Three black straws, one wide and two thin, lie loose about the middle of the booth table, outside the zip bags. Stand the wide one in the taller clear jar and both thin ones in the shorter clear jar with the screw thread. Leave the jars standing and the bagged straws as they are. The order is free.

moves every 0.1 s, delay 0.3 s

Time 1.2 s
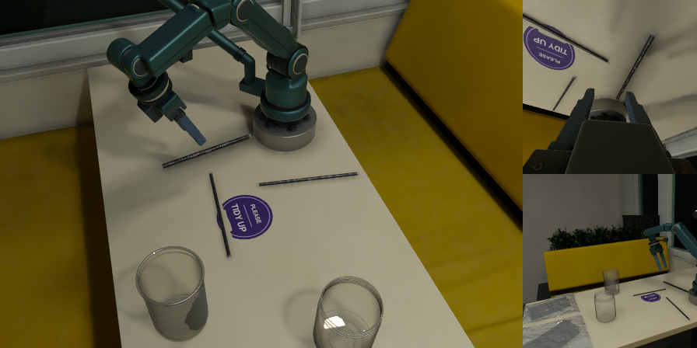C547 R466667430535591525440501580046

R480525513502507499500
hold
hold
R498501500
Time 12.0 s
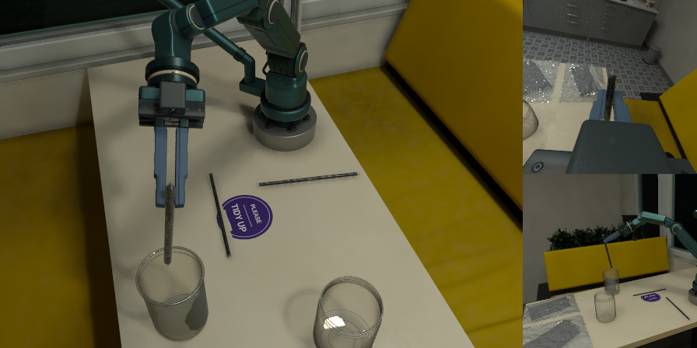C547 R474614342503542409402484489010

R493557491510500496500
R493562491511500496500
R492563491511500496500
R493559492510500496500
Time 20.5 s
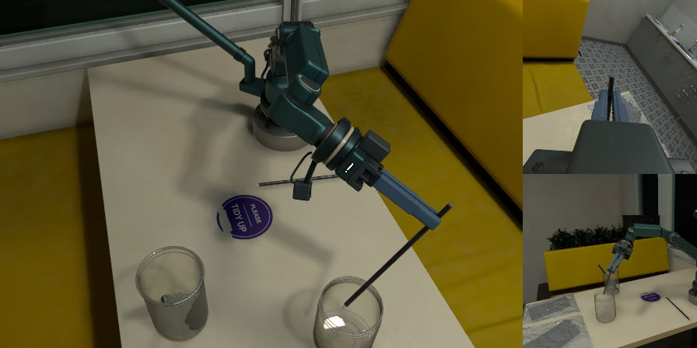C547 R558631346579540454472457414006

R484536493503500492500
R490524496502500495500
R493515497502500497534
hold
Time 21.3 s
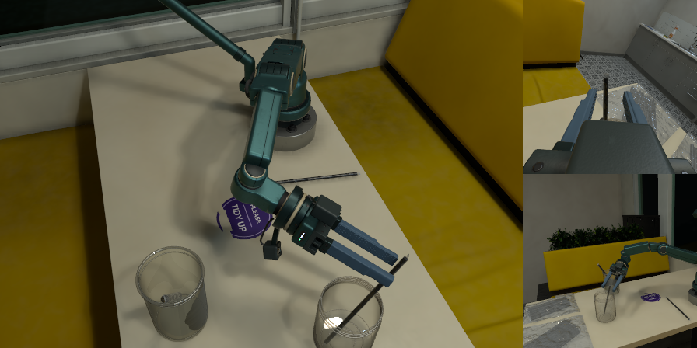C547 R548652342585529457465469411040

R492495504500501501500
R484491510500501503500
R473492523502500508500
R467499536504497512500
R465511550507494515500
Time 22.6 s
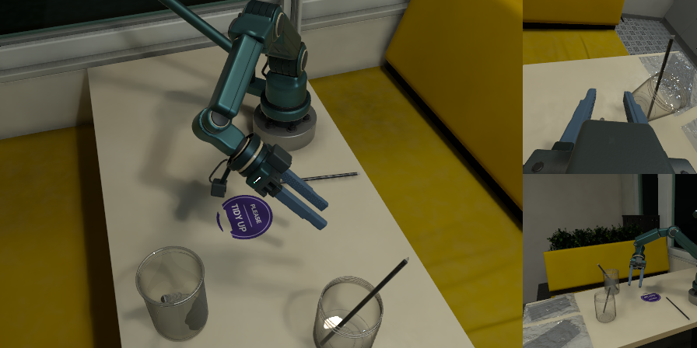C547 R526663377574562474487476404040

R470531567511489515500
R470529565510490514500
R472526561510491513500
R476521551508492511500
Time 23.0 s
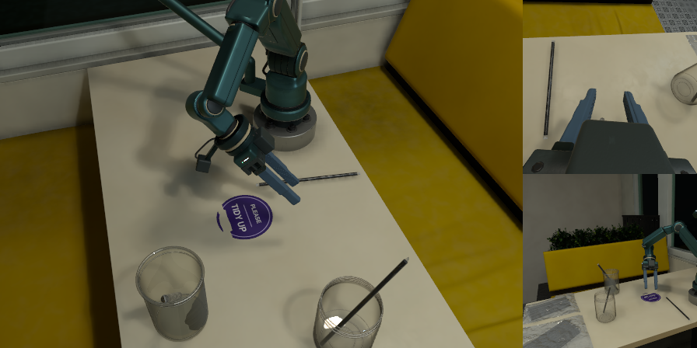C547 R516674400564576490500486401040

R482516539506493509500
R489510523
hold
hold
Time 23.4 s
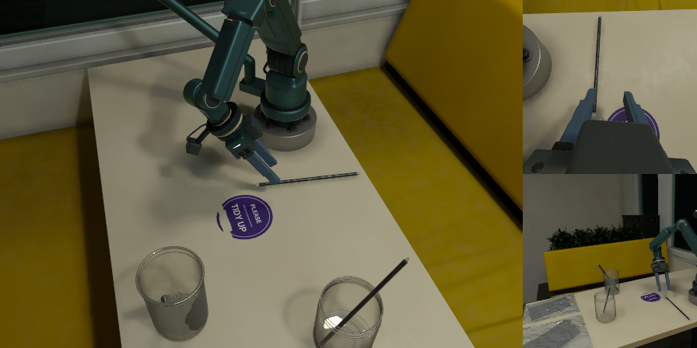C547 R507682419553585503511497401040

R499500501501499501500
hold
hold
hold
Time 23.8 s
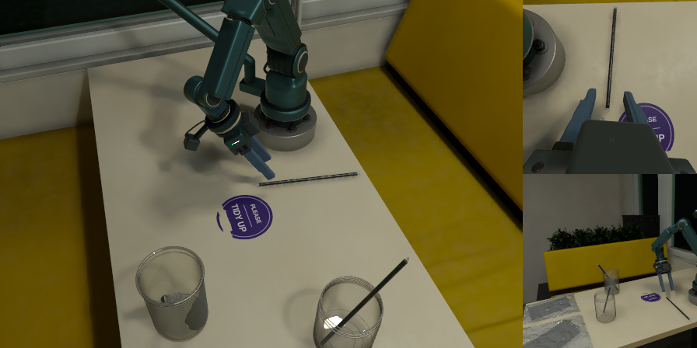C547 R506684423550586506514499401040

R502509501
R503519502500500500495
R505528503
R506530503500500500493
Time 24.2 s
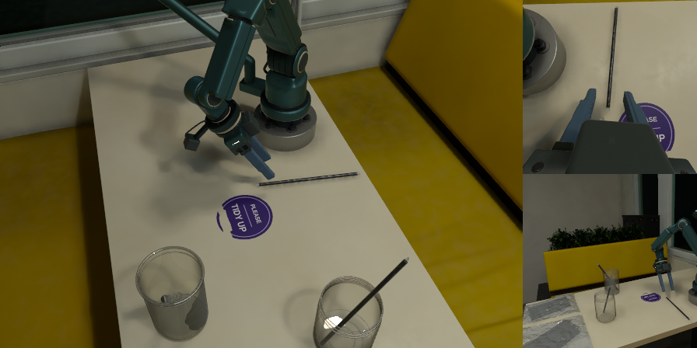C547 R505684423549587507515500401040

R505525502
R504517501
hold
hold
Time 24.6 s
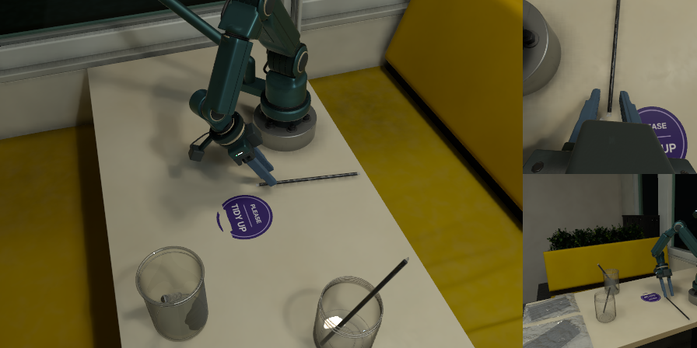C547 R507693424550586507515500401028

R500501500
R500501500500500500480
hold
R500500500
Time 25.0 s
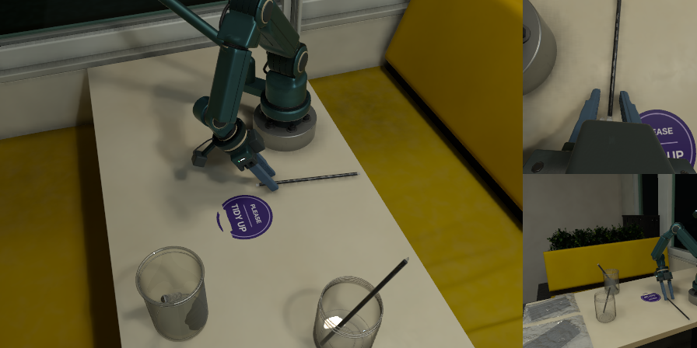C547 R508696424550587507515500401028

R500500500500500500497
hold
hold
hold
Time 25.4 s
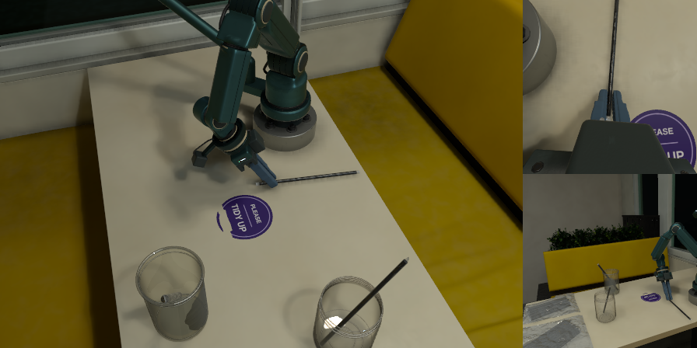C547 R508696424550587507515500401007

hold
R500490498499500501500
R500479494498500503500
R499466482494499506500
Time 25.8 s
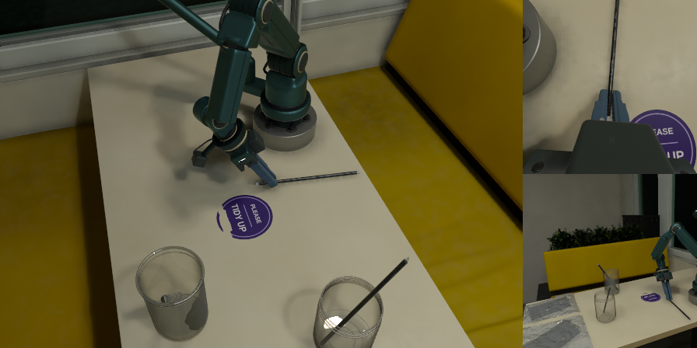C547 R508696424550587507515500401006

R499457471491499509500
R498451459487499512500
R499448451485499514500
R499447446483500515500
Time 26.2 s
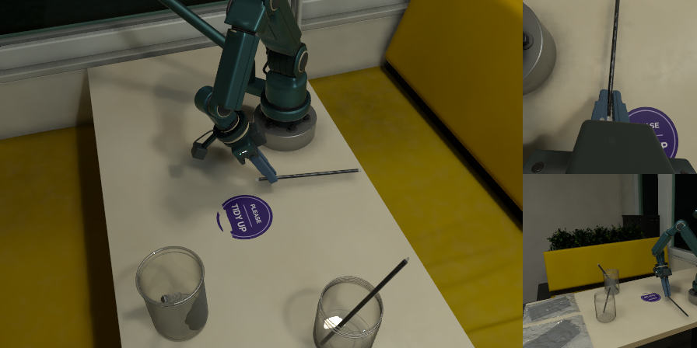C547 R508688421546589504515497401006

R500446444482500516500
R500446444480500517500
R500445444479500517500
R500444444479501517500
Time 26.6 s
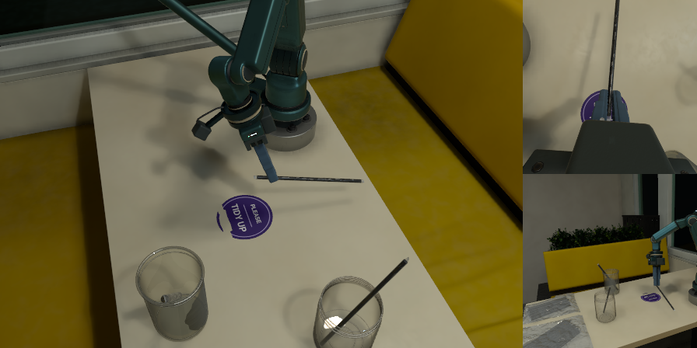C547 R507671405530595489518483403006

R501443444478501517500
R502442444478502517500
R502441444477502518500
R503442443477502519500
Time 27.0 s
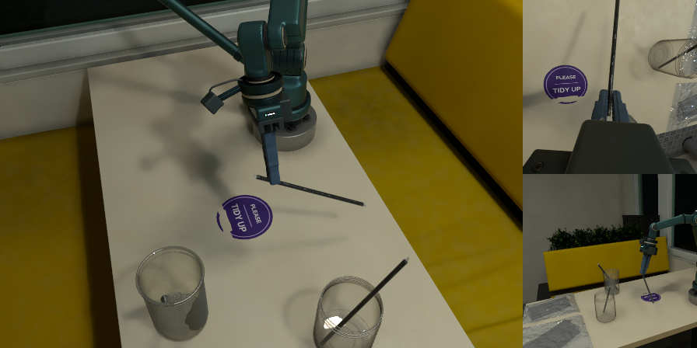C547 R506653386510594467523466409006

R505446442477501521500
R507457443479500523500
R509470445482499523500
R511484454487499520500
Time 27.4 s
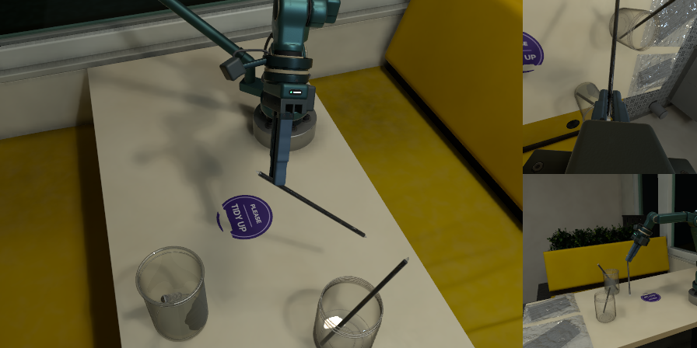C547 R507633368490583445531450419006

R511493465491498516500
R508499479494499510500
R504500489497499505500
hold
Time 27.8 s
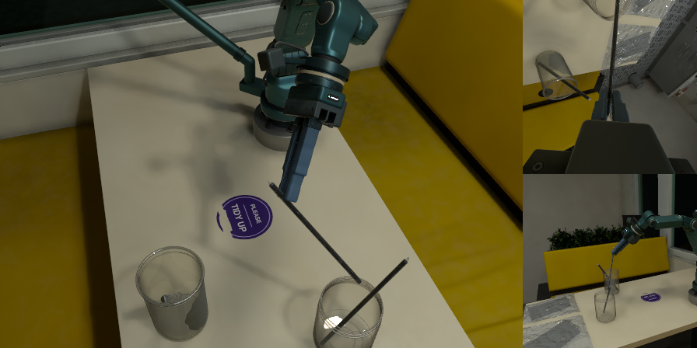C547 R509624351471567431544446429006

hold
hold
R503509498501500502500
R506519495502500504500
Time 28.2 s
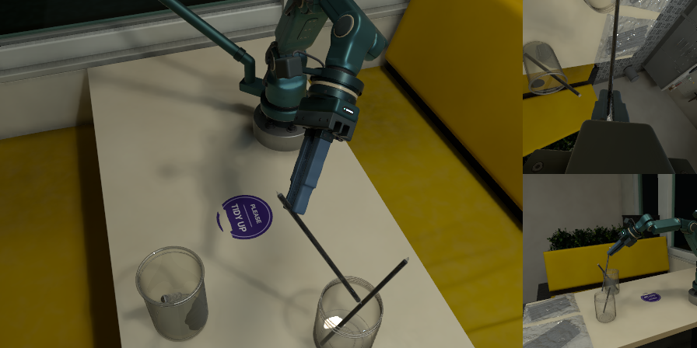C547 R511623347467562429548446431006

R512534492503500508500
R516545489504500510500
R520553487505500512500
R521554487505500511500
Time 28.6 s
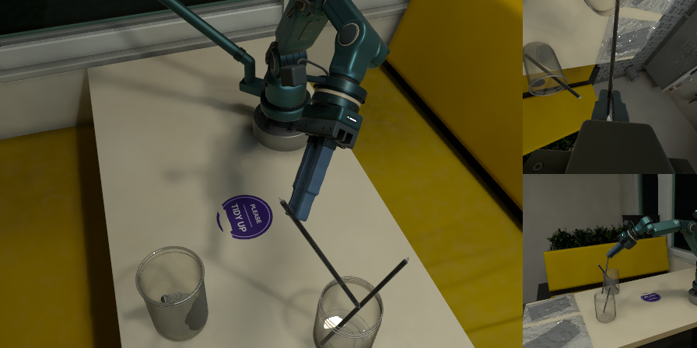C547 R512627346466562430550449430006

R519547489505499510500
R515536491503499507500
R509524494502499505500
R506515496501500503534
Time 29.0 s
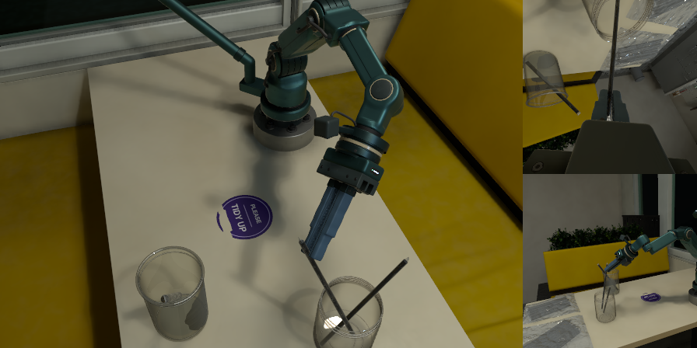C547 R518644342457561433556460427006

hold
R501503499
R500501500
hold
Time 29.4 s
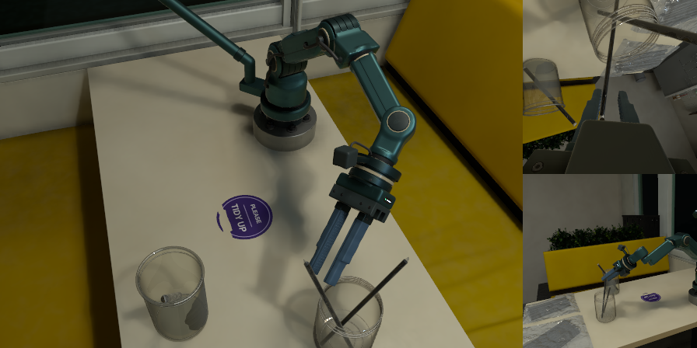C547 R522652340454560435558465427038

hold
R502495504
R505489508501500500500
R509480514
R512473519501500500540
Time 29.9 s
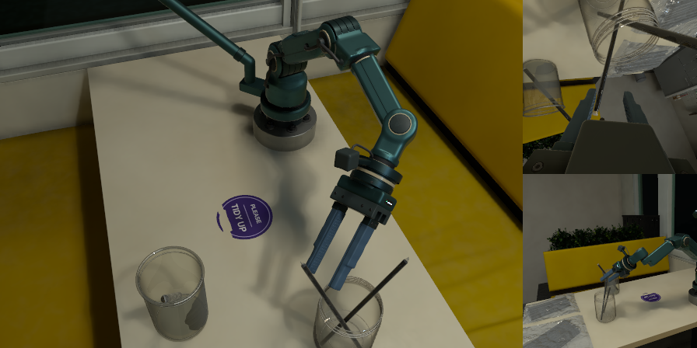C547 R522653339454560435558465427040

R513467524
R513464528
R511464529
R510467527
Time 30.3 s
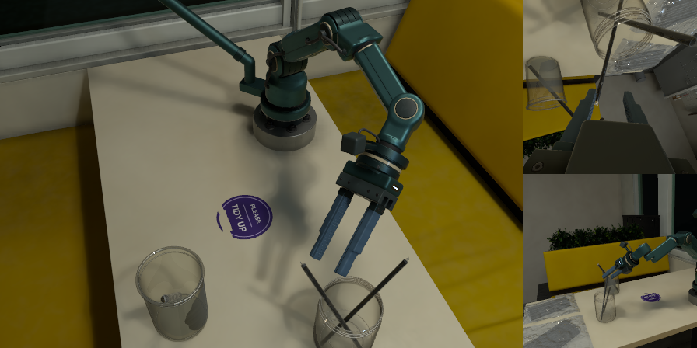C547 R524647343454560435558466426043

R508474522
R505480516500500500500
R502488509
hold
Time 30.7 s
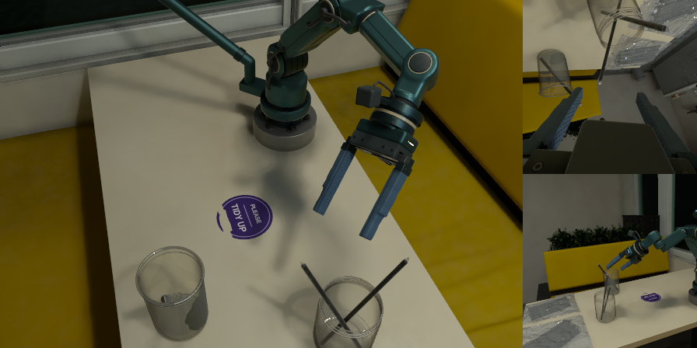C547 R529635353454560435558466426080

hold
hold
R500500500
hold
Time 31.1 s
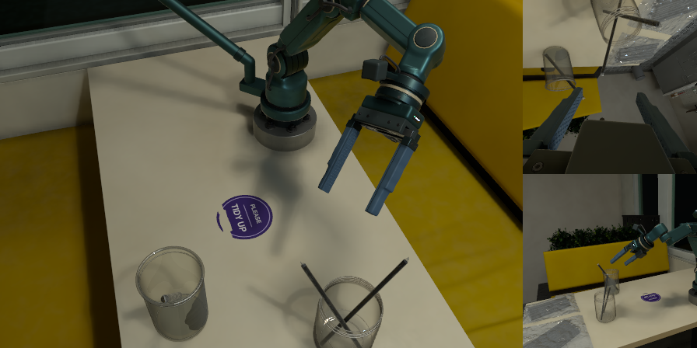C547 R530630357454560435559466426080

hold
hold
hold
hold
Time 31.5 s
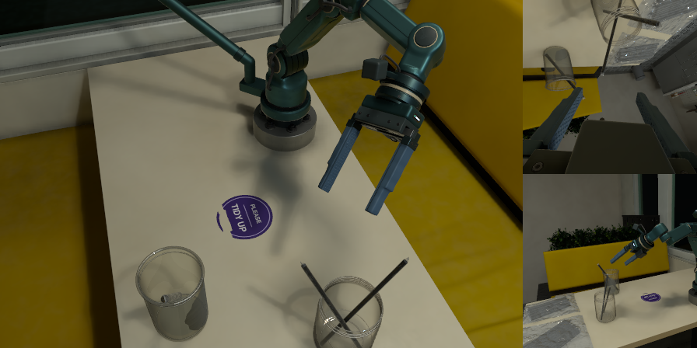C547 R530630357454560435558466426080

hold
hold
hold
hold
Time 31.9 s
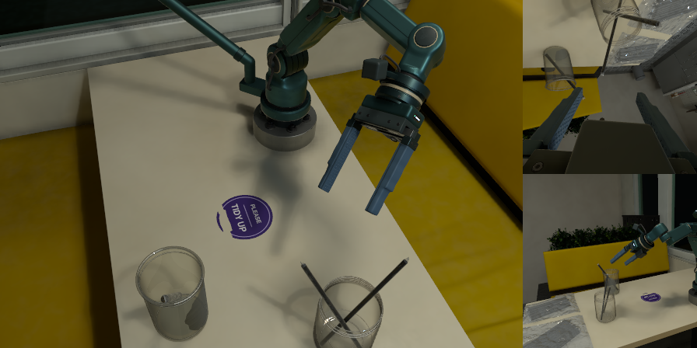C547 R530630357454560435558466426080

done
